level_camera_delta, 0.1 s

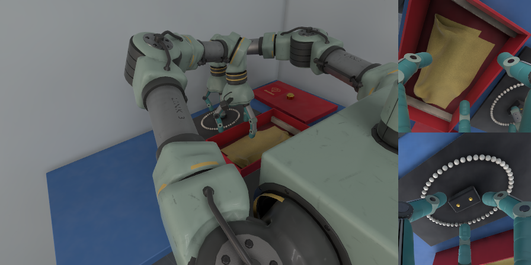R 40 485 809, 0 100 0, 92 0 -40, 58, tips 0 -37 147, 32 18 147, -32 19 147. L 88 440 618, 5 99 -9, -100 5 0, 100, tips 0 58 146, 50 -29 147, -50 -29 146. Base. Camera 539, -5 59 81, 100 9 0

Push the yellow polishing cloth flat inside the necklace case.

R500501500500500500501t500500501i501500500m500500500 L510555506500495500501t500500500i501500500m500500500 B500500500
